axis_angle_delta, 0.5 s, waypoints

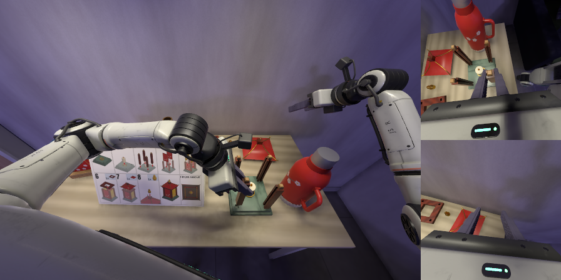R 743 -169 264, 64 31 -71, 43 -90 0, 60. L 365 -14 192, 18 -53 -83, -95 -33 0, 19. Base. Camera 147 26 585, 67 22 -71, 31 -95 0

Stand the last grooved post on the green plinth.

right position: 0.0 0.0 0.0
left position: 0.0 0.0 -1.9; rotation: 0.22 -0.67 -0.71 0.7; gripper: 0.0
base: 0.0 0.0 0.0
